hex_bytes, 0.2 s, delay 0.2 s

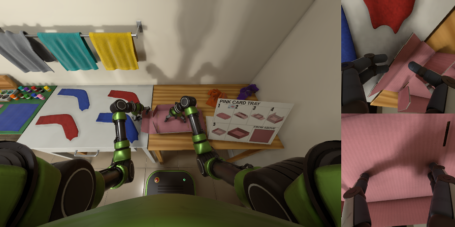R 36 753 419, 1 100 1, 100 -1 1, 126, tips 0 -74 146, 12 73 147, -12 73 147. L -201 734 445, 17 98 11, 82 -20 53, 38, tips 0 29 129, 12 -28 131, -12 -25 129. Base. Head 0 57. Camera 770, 0 84 54, 100 0 0

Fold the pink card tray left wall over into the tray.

80080080080080080000080080080080080F8038008008007E184D793800800800BA5800800800800800800800800800800800800800800
